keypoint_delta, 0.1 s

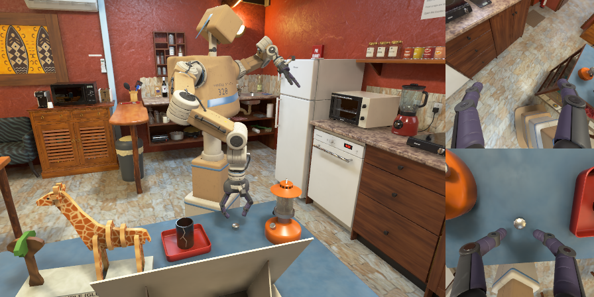R 46 547 872, 0 100 0, -98 0 -20, 46, tips 0 -31 146, 0 31 147. L 408 142 1565, 50 73 -46, -51 -18 -84, 126, tips 0 75 146, 0 -74 147. Base. Camera 614, 0 32 95, 100 0 0

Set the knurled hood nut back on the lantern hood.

R498512500502500500502500500t500500500i500500500 L500500500500500500500500500 B500500500
